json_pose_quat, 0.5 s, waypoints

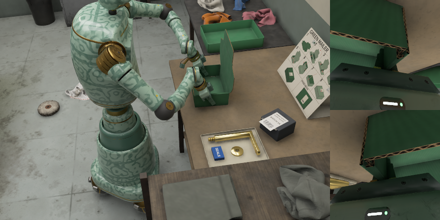R 521 -100 28, 48 1 -88, -3 100 0, 9. L 513 155 31, 49 2 -87, -4 100 0, 9. Base. Camera 310 -1563 1282, -2 75 -66, 100 -3 -6
{"right": {"position": [0.521, -0.100, 0.028], "rotation": [0.248, -0.017, 0.969, 0.003], "gripper": 0.009}, "left": {"position": [0.513, 0.155, 0.031], "rotation": [0.255, -0.019, 0.967, 0.004], "gripper": 0.009}, "base": [0.000, 0.000, 0.000]}

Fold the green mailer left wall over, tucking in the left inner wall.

{"right": {"position": [0.522, -0.100, 0.028], "rotation": [0.250, -0.020, 0.968, 0.001], "gripper": 0.006}, "left": {"position": [0.513, 0.157, 0.011], "rotation": [0.254, -0.022, 0.967, 0.008], "gripper": 0.007}}
